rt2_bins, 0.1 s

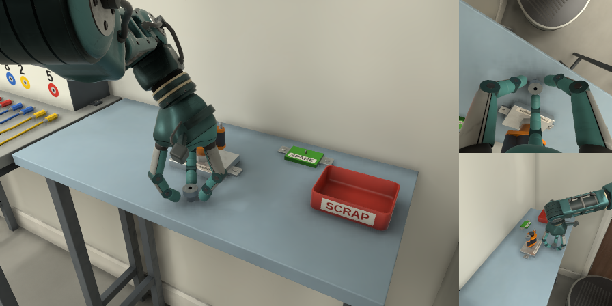R 385 174 25, -1 0 -100, -21 98 0, 36, tips 0 -26 152, 23 13 153, -23 13 153. Base. Camera 54 -204 393, 64 56 -52, 66 -76 -1

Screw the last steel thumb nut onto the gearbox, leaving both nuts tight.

0 128 128 128 128 128 128 207 128 131 128 125 126 128 131 126 128 128 128 128
